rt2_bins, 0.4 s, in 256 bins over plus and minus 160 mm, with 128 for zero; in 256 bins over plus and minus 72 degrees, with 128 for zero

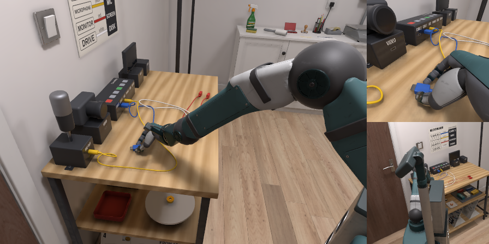R 91 -706 13, 49 -43 -76, -66 -75 1, 8, tips 16 31 124, 16 64 125, 6 45 64. Base. Camera 438 -184 525, -61 -57 -55, -70 71 5

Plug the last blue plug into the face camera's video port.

0 128 129 126 104 103 117 239 128 128 128 128 128 128 128 128 130 128 128 128
